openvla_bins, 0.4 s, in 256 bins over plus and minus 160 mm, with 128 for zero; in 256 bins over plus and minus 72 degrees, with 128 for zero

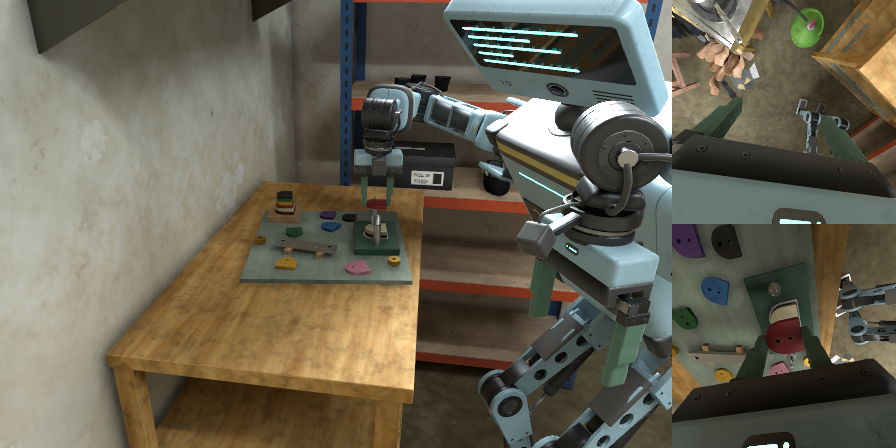R 98 -58 1263, 0 92 40, 100 1 -1, 47. L 252 119 554, 0 92 40, -25 -39 89, 110. Base. Camera 575, 0 -92 -40

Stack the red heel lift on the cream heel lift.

128 147 136 128 128 128 95 128 128 128 128 128 128 255 128 128 128
